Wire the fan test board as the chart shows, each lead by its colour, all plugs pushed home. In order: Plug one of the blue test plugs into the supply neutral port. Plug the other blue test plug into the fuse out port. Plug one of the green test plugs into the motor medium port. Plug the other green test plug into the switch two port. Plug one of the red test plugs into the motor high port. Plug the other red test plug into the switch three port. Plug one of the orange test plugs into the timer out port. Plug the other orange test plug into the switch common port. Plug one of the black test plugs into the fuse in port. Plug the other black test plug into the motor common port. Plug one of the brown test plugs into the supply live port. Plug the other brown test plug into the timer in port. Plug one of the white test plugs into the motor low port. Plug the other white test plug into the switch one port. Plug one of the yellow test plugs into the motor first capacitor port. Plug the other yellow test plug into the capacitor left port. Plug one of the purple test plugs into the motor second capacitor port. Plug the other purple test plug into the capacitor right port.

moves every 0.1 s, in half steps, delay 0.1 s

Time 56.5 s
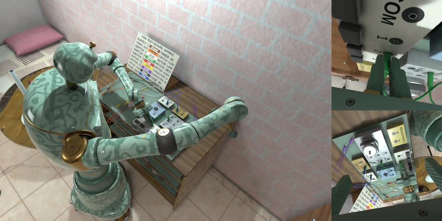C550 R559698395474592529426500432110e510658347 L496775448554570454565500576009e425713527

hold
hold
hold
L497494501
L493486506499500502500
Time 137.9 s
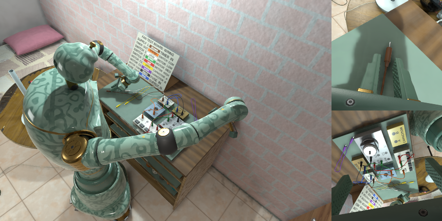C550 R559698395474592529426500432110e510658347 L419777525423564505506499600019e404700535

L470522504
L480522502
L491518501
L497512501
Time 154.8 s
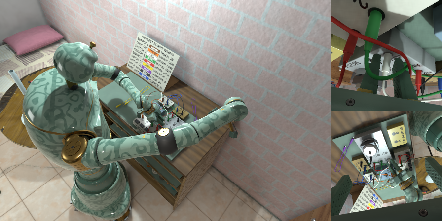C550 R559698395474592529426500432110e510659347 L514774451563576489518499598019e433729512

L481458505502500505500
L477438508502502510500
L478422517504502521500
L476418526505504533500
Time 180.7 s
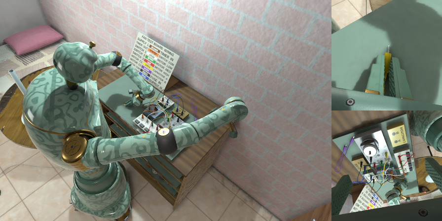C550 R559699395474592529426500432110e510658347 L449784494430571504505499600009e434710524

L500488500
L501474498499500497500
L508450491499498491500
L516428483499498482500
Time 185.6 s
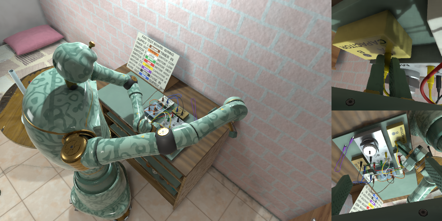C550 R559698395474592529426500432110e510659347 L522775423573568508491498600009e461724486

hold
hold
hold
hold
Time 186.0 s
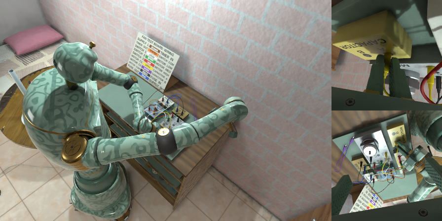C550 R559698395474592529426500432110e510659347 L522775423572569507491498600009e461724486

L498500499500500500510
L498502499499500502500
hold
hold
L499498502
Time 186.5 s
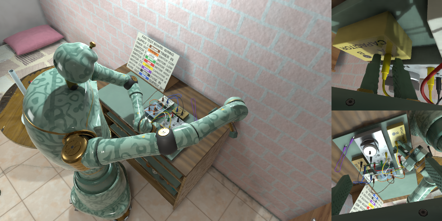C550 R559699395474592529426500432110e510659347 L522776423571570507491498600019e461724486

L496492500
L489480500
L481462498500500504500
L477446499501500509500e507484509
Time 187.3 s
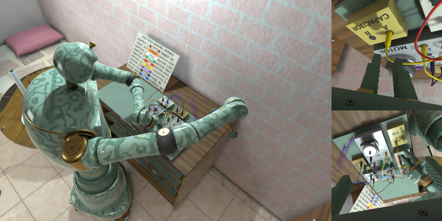C550 R559699395474592529426500432110e510658347 L516759423561579506492498600019e463719488

L493438497497500527500
L494456498498500519500
L496476500500500511500
hold
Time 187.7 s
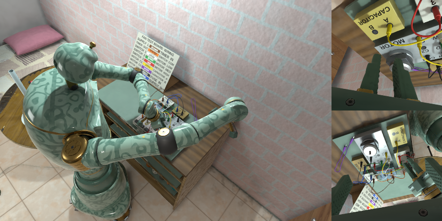C550 R559699395474592529426500432110e510659347 L515748423547588505492498600019e469711487

L500498500
hold
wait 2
B500500498
B500500489
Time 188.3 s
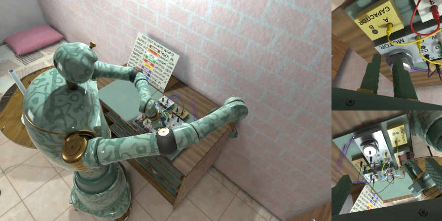C550 R559699395474592529426500432110e510659347 L515747423546589505492498600019e469709487

B500500474
B500500457
B500500444
B500500434
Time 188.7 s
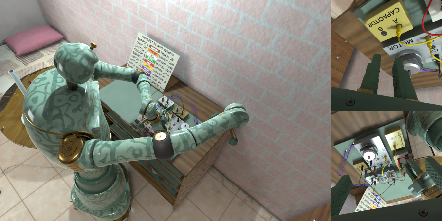C550 R559699385476592530422500437110e506659340 L517747415546589502499499600019e475709483

B500500429
B500500429
B500500432
B500500440
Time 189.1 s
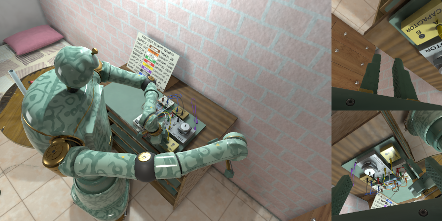C550 R553699354482592535411500454110e492659321 L518747393546589493518498598019e490709467

B500500452
B500500467
B500500484
hold
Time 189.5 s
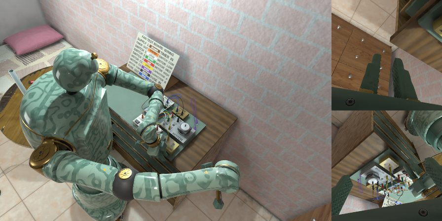C550 R545699333488592537405500468110e480659309 L516747376544589487532498595019e499709454

hold
hold
hold
hold
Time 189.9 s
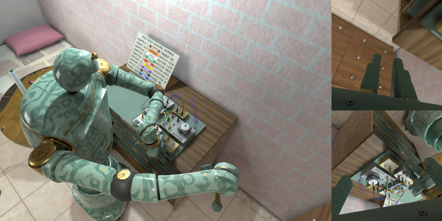C550 R545699333488592537405500468110e480659309 L516747376544589486533498594019e500709453

R499502502
R499508502e502508496 L499498502e504502500
R500516500e501516492 Le510504498
R501522498e502522490 L500496500e512508497
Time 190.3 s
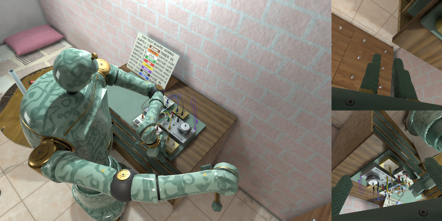C550 R545699333488592537405500468110e480659309 L516747376544589486533498594019e500710453

R500526500e501526487 Le515508496
R499530502e503532484 Le518508495
R497536501e502536481 Le520510493
R498540499e502540479 Le523510492
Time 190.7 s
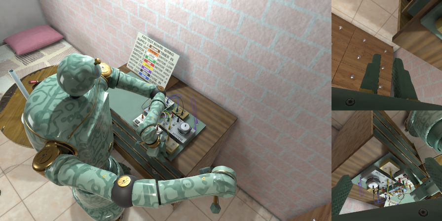C550 R545705333488592537405500468110e480665306 L516747376544589486533498594019e503711453

R500542500e504542480 Le523508492
R500540500e504542480 Le523506492
R497540501e504542480 Le523504492
R498542499e504544480 Le523502492
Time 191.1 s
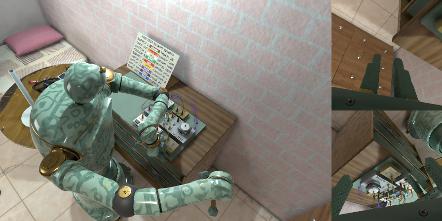C550 R545714333488592537405500468110e481673301 L516747376544589486533498594019e508713451

R500538500e505542483 Le521502492
R498534499e503540482 L498500499e520502493
R497530501e503534484 Le518500495
R497526501e504528486 L499500502e512500497
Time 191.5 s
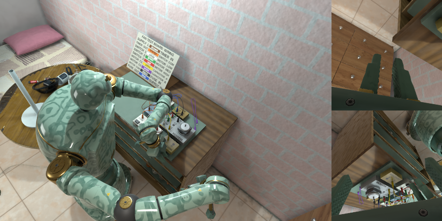C550 R545723332488592537405500468110e481682297 L516747376544589486533499594019e512714450

R497518501e502522490 L499500502e510502498
R497512501e501518492 Le507502499
R497508501
R497502501
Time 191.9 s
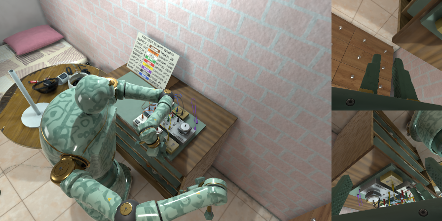C550 R545727333488592537405500468110e482687295 L516747376544589486533499594019e514714449

hold
hold
L500502500
hold
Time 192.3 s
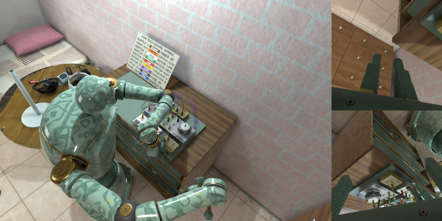C550 R545727333488592537405500468110e482687294 L516747376544589486533499594019e514714449

L503500508501498503503
L510500522503490508500
L521504546504478515500
L536506574505464524500
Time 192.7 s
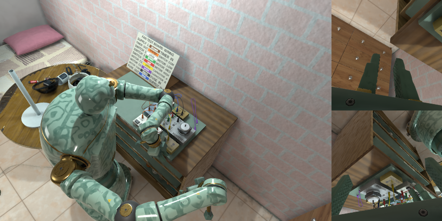C550 R545727333488592537405500468110e482687294 L517747378542590488530498595022e515713451

L547506594504452532500e498484575
L551506605501446538500e493490582
L554508608500446539500e488494584
L554506606497446538500e484496582
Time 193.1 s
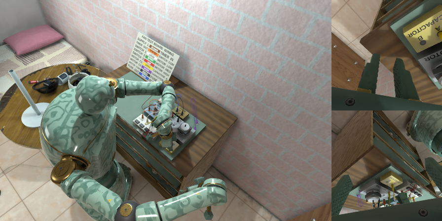C550 R545727333488592537405500468110e482688294 L525749396524597500499500600022e514710465

L553506604493446536500e479500578
L552504601489444536500e477504573
L553504599485444535500e473506567
L556504598481446533500e471510562
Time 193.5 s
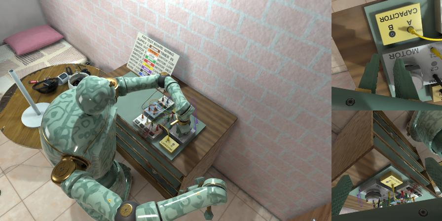C550 R545727333488592537405500468110e482688294 L537750417496600499461500592022e510710482

L557502596478446530500e473510552
L557504596475446528500
L560502593472446525500
L562502594471446522500
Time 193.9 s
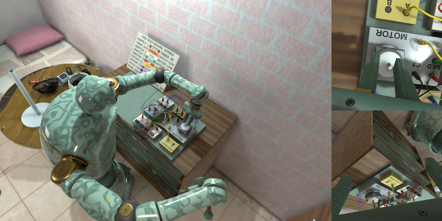C550 R545727333488592537405500468110e482688294 L548750437478595477428500569022e505712493

L564500595468444519500
L563502592467446516500
L558512582467448512500
L550528567469452506500e496538500
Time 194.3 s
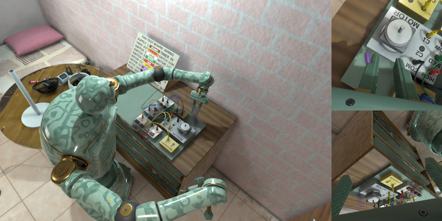C550 R545727333488592537405500468110e482688294 L561751457479582447407500536022e502714497

L536550548474458504500e491554501
L521572531477466503500e482568501
L512582518478470499500e477572508
L507584514480470500500e472568510
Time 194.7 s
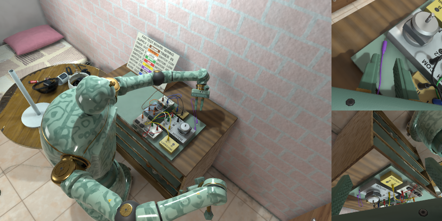C550 R545727333488592537405500468110e482688294 L570760468496569427400500506022e501723497

L506570511483474499500
L505550509488482497500
L502530505494490498500
L501512503
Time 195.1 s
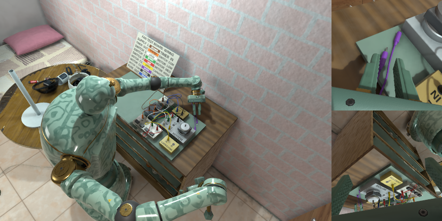C550 R545727333488592537405500468110e482688294 L571774471510559420401501489022e496734498

hold
L500498500500500500500
hold
hold
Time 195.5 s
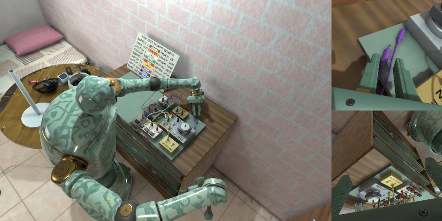C550 R545727333488592537405500468110e482688294 L572776472511558419401501487022e496735498

hold
L498498499
L497498497
hold
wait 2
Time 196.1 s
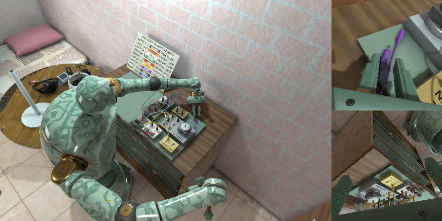C550 R545727333488592537405500468110e482688294 L571776471511558419401501487022e495735498

L507506499
L514516497
L518524495501502498500
L512524492e557466424
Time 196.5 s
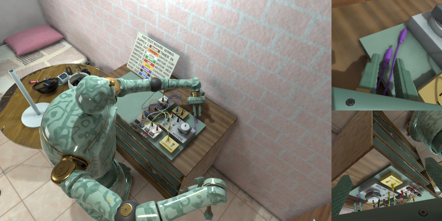C550 R545727333488592537405500468110e482688294 L573777471511558419401501487022e498735495

L503514493500502500500e541468441
Le518484473
hold
hold
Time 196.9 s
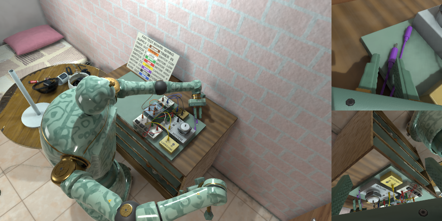C550 R545728333488592537405500468110e482688294 L575781470511558419401501488022e506730484

hold
L503502503501494498500e467536542
L501502503500488500500e442558569
L497502503500486500500
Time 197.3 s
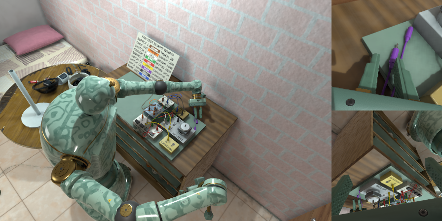C550 R545727332488592537405500468110e482688294 L575781470512558420401502487022e504732487

L497504501500486500500
L498508499500488500500
L497508501
hold
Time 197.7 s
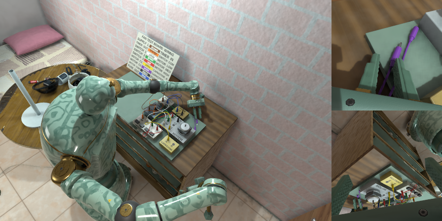C550 R545727333488592537405500468110e482688294 L575782470519559421403501478022e495740497

L496500500
L491498496
L490498493498502499500
L491498490498506499500
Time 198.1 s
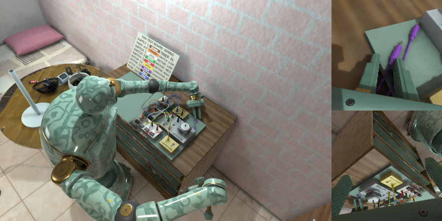C550 R545727333488592537405500468110e482688294 L574783470519559421403501477022e493741498

L494500484500510500500
L498500480500512500500
L498500480500514500500
L497498481500512500500
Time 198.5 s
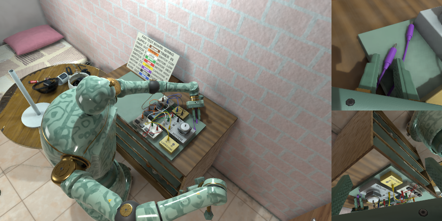C550 R545727333488592537405500468110e482688294 L573783467515558420402501483022e495740496

L498498488500508500500
hold
hold
hold
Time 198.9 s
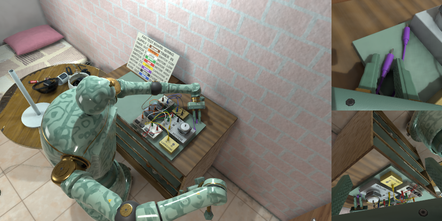C550 R545727333488592537405500468110e482688294 L573783465510558419401501489022e498739492

L498500499501500498478
hold
L500498500
hold
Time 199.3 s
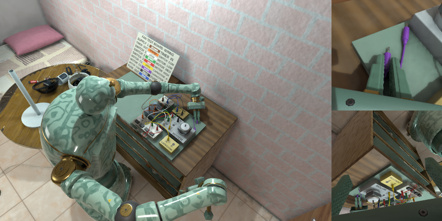C550 R545727333488592537405500468110e482688294 L573783465510558419401502489009e497739493

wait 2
L500488500
L498472499502502501500
L492444499506510501500
L486418496513520501500
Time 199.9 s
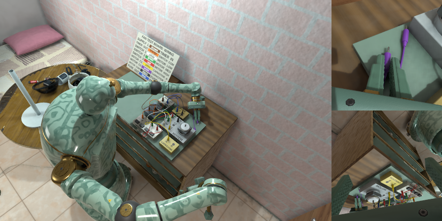C550 R545727333488592537405500468110e482688294 L573781464510559420401502489009e497739494

L483398495519528502500
L479390493522536501500
L473394491525540498500
L469406491528544495500
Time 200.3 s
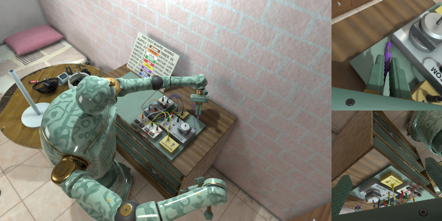C550 R545727333488592537405500468110e482688294 L570762464496568427400502507009e500729495

L462436492532550492500
L457464493535558489500
L453488493538562484500e499468506
L452498495535564478500e491468522
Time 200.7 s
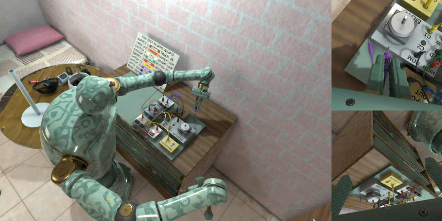C550 R545727333488592537405500468110e482688294 L562748462478583449409501541009e504718493

L450502494533564475500e486474529
L452502495529564473500e483482530
L456500492526564470500
L458500491521564466500
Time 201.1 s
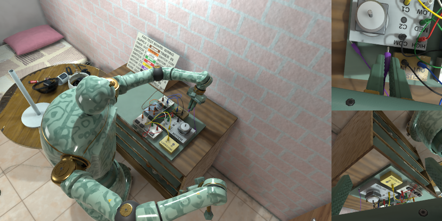C550 R545727333488592537405500468110e482688294 L552748461478596482436500577009e501713499

L460498487518566462500
L462498486514564462500
L463498484508564460500
L466496483503560462500
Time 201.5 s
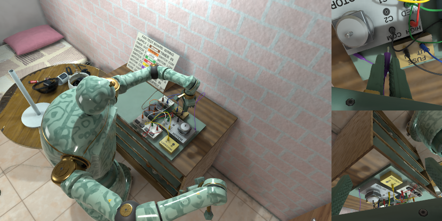C550 R545727333488592537405500468110e482688294 L544748458501600501478499598009e496716505

L477496488501538477500
hold
L498500499500502500500
hold
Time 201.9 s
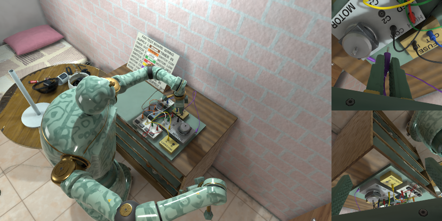C550 R545727333488592537405500468110e482688294 L540748456519598501507498600009e491720510

hold
hold
L496500498499508493500e493516501
L493500497499518487500
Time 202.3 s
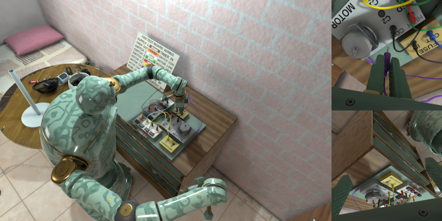C550 R545727333488592537405500468110e482688294 L540748456519598500507498600009e491720510

L486500496496534479500
L482498492493546471500
L476500490488554467500
L473504486486554468500
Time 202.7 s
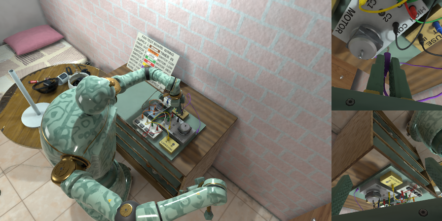C550 R545727333488592537405500468110e482688294 L537748454532594492529498596009e484727514

L475520487486546472500
L479538489487538479500e425534527
L482558492491526485500e435540515
L485570494495516491500
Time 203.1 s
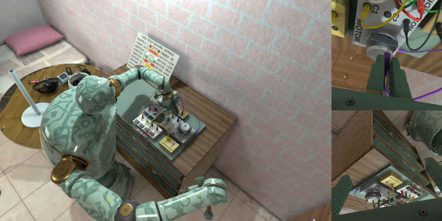C550 R545727333488592537405500468110e482688294 L533752451544585471559498581009e469733521

L489566495497508497500
L493554497498504499500
L494536499
L496522500
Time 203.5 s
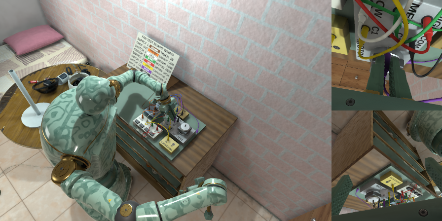C550 R545727333488592537405500468110e482688294 L531765450544582464566498575009e460741522

hold
L500502500
hold
hold
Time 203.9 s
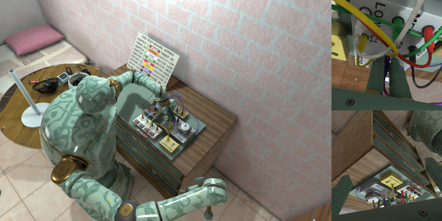C550 R545727333488592537405500468110e482688294 L530768450544582464566498575009e459742521

L498500499
L498504499
L498508499
L500510500
L500510500
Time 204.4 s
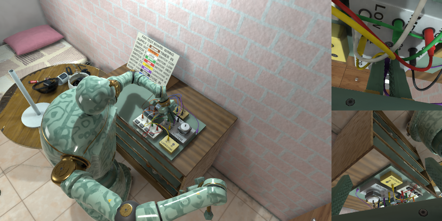C550 R545727333488592537405500468110e482688294 L530769450544582464566498575009e459743521

L498510499
L498510499
L498508499
hold
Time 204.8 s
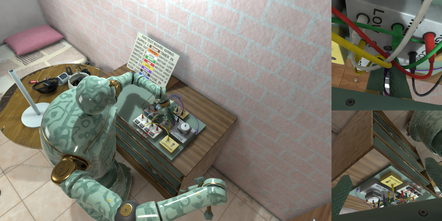C550 R545727333488592537405500468110e482688294 L531771450545582464565498576009e458744521

hold
L498506499
L498510499e496512494
L498514499
L498514499
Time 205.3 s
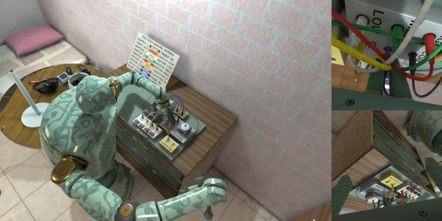C550 R545727333488592537405500468110e482688294 L531772450545582464566497575009e457745520

L498516499
L498520499
L498524499
L498526499
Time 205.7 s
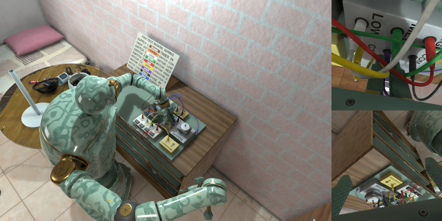C550 R544727333488592537405500468110e482688294 L531773450545581464565497576009e456746520

L498524499
L498528499
L498530499
hold
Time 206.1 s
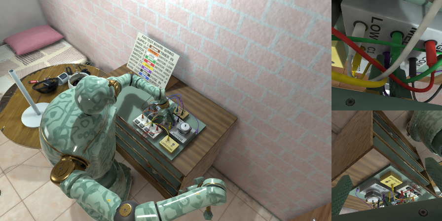C550 R544727333488592537405500468110e482688294 L531774450546581463565497576009e455747520

hold
hold
L498512499
L498502499
L498500499
